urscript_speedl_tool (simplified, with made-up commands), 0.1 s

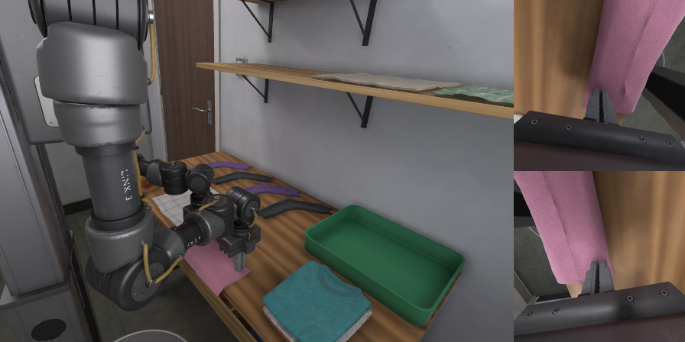R -21 571 597, 0 100 0, 73 0 69, 4. L -148 571 729, 0 100 0, -73 0 -69, 4. Base. Camera 585, 2 41 91, 100 -5 0

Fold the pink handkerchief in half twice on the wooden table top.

right: speedl(in_tool([0.000, -0.053, -0.004, 0.00, 0.00, 0.00]), a=5)
right: rq_move(239)
left: speedl(in_tool([0.000, 0.044, 0.000, 0.00, 0.00, 0.00]), a=5)
left: rq_move(239)
set_base([0.000, 0.000, 0.00])
